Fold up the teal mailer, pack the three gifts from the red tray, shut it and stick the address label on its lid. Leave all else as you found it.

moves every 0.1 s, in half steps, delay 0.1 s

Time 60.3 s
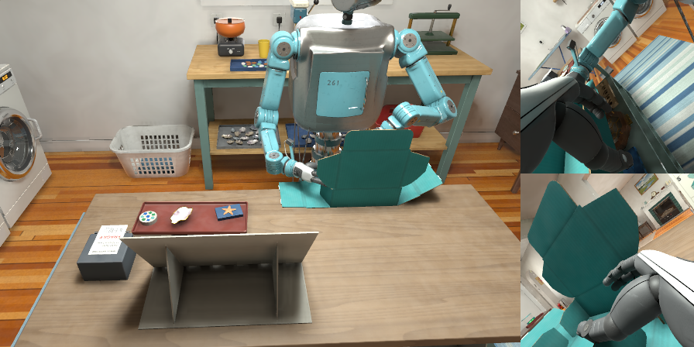C535 R565682514600506505506487401066t522507624i521587626m503591625e507675606 L597685543485599498599515502065t515493624i521413626m504413625e679657585

R518516495t490499500m497499500 L588500520491532541500e563484568
R507516498t490500499m497498500 L597518517486508541500
Rt490500499m497498500 L596540512483480536500
Rt490501499m497498500 L591556503482456530500
Rt489500499m497497500 L588562501482444527500
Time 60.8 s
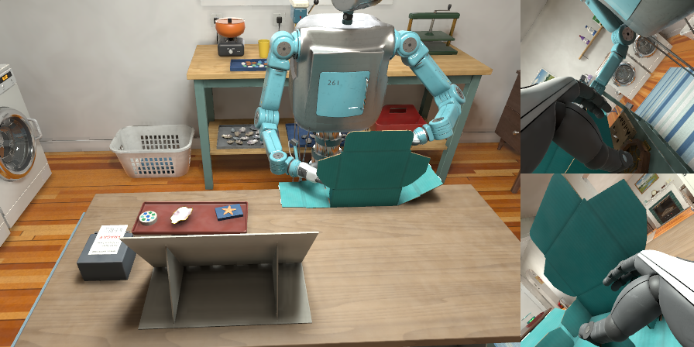C535 R568682513600506505506488401066t518507624i521587626m504589625e507675604 L620689548452587487588547489066t515493624i521414626m504413625e696653606

L586562502482442527500
Rt489500499 L585564501481442526500
Rt488500499m498497500 L579562501482446525500
L551540502489464514500
Rt488500499 L518516501
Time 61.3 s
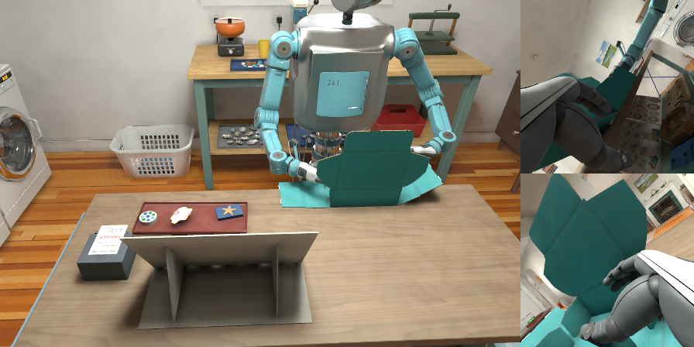C535 R568682513600506505506488401065t517507624i521587626m504587625e507675604 L642703547449569448571567521066t515493624i521414626m504413625e689659637

Rt488500499 L500504497499498501500
Rt487501499
hold
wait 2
Rt487501499 L500500500
Rt487501498m499498500
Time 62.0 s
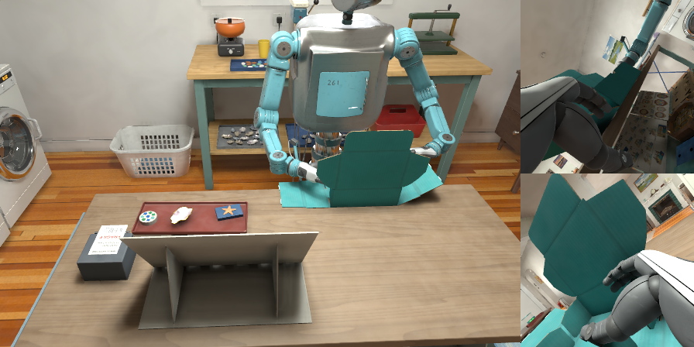C535 R567682513600506505506489401066t516506625i521587626m504587625e507675604 L642704547450568446570568521066t515493624i521414626m504413625e686660639

hold
hold
Rt486501498
hold
L503506470499498501500
L512518418495496509500
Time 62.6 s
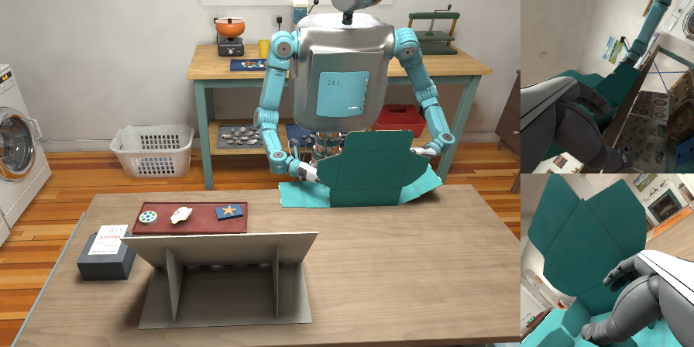C535 R568681513600506505506489401064t516508624i521587626m504587625e507675604 L642704546450568446570569522066t515493624i521414626m504413625e686660640

Rt486500499 L506502401499504501500
L485464428512520481500e549474414
L471440455520530470500e576444420
Rt486500498m498499499 L462442461520534470500
L461448457519532477500m500501500
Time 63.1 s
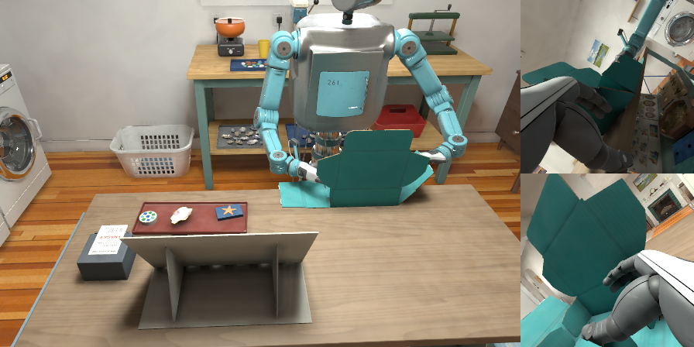C535 R568682513600506505506489401064t515508625i521587626m504586625e506675604 L639698528451577459580559515065t515493624i521414626m504413625e692659619

Rm498500500 L465448456519530485500
L475444457520524494500
Rt486499498m498501500 L485436461520518499500
L492430465523514502500m500499500
Rt485499498m498501500 L495430465524512504500m500498500
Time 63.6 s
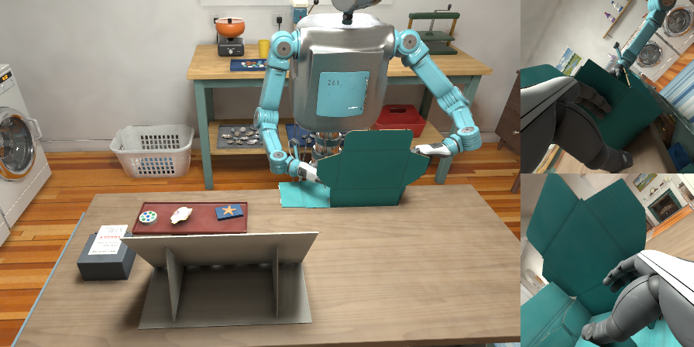C535 R568681513600506505506489401064t515508624i521587626m504586625e506675604 L633682519452586485587549505065t515493624i521414626m504414625e694651594

Rt485498498 L495446470518508504500
L497474486
L498494496503502500500
hold
hold
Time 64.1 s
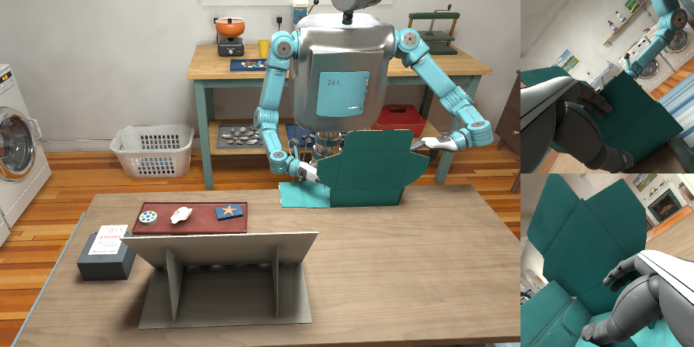C535 R568681513600506505506489401065t515507625i521587626m504587625e507675604 L632673515450587497586550506065t515493624i521414626m504413625e691646583

L466504492500504500500t500494500i500504500m500505500
L436506489500506500500
L430512489m500505500
L442520494500502500500t500495500i500504500m500505500
L453532497t500496500i500505500m500505500
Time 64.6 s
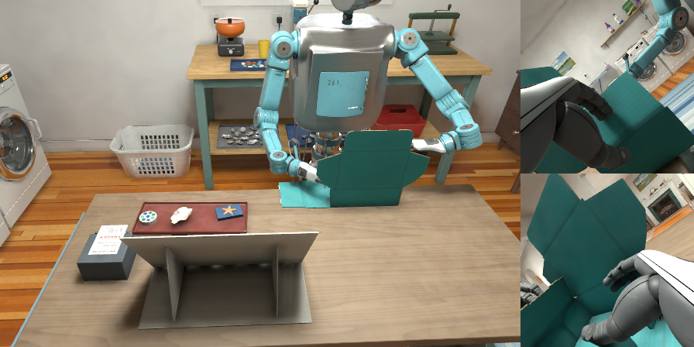C535 R568681513600506505506489401065t515507625i521587626m504587625e506675604 L621674514450587498587550504054t515488624i521420626m504418625e686648579

L462540497499500499500t500496500i500505500m500505500e481512493
Rm499500501 L473544496500500489500t500496500i500505500m500505500
L483544498501500482500t500496500i500505500m500505500
L489542497501498473500t500496500i500505500m500505500
L490542499501500467500t500499500i500501500m499500500
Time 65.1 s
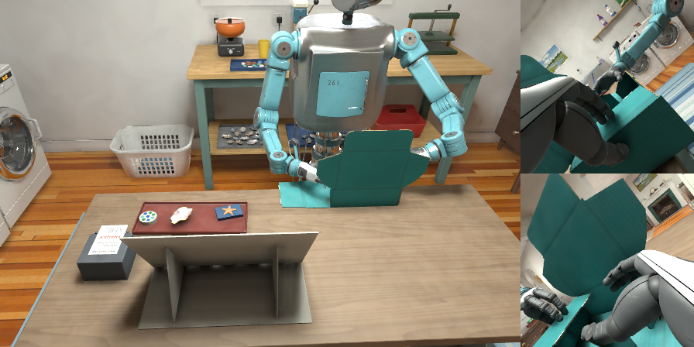C535 R568681513600506505506490401066t515507625i521587626m504588626e506675604 L613684513458591498591542503041t515483624i521428625m504426625e681650577

Rm498499500 L491540497499500463500t501493499i500503499m500500499
Rt486499497 L493538496495498462500m500499500
Rm498498499 L496532496489498465500t501492499i500505499m500502500
Rm499498499 L498526496484498471500t500493499
L500520494478498474500t500492500i500505500m500502500
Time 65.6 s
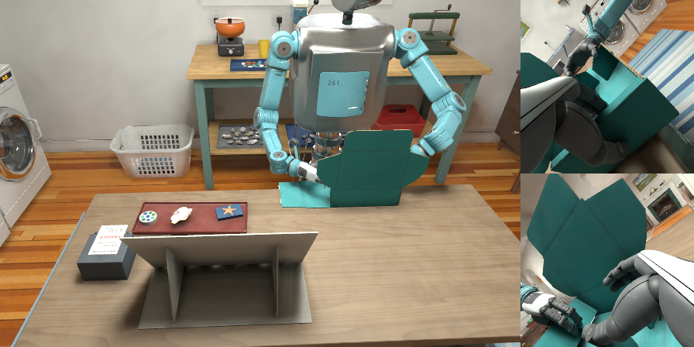C535 R568681513600506505506490401064t515508624i521587626m504587625e506675604 L613693513488599493599512503037t516481624i521430625m504427625e680648573

L501516493475496479500t500491499i500505499m500502499
L503510491473498488500t500491499i500506499m500503500
Rt486497499 L503506491472500495500t500490498i500507499m500504500
Rt486496499m499500500 L503502491472500501500t499490498m500504500
L504500493472502504500t499489498i500507499m500504499
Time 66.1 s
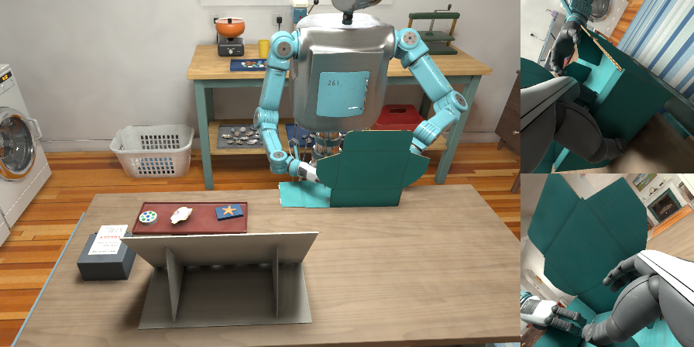C535 R568681513600506505506490401064t515507624i521587626m504586625e506675604 L614696510502595469600500504026t516475624i521436624m504432625e683648576

Rm498500500 L504500493473502505500t500488497i499507498m500504499
Rm498500500 L504498493475502503500t500488497i499508498m500504499
L506498494477502503500t500488497i499508498m500504500
L504496496480502503500t500488497i500507498
L504496496484502502500t500488497i500507498m500503500
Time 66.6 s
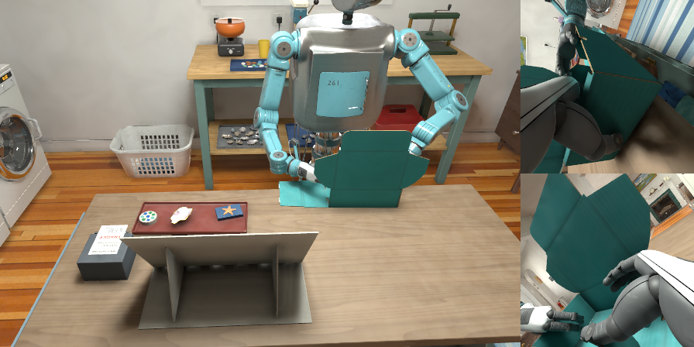C535 R568681513600506505506490401066t515506625i521587626m504587625e506675604 L615695508498585448600504502012t516467622i520442623m504438624e687651584

Rt486499498 L504496496486502500500t500487496i500508498m500504499
L503498494487500499500t500487496i500508498m500504499
L504498496490498496500t500487496i500509497m500504499
L506496497496496496500t500486495i499512496m500504499
Rt486500497 L507494496498496496500t500485494i499513495m500506498
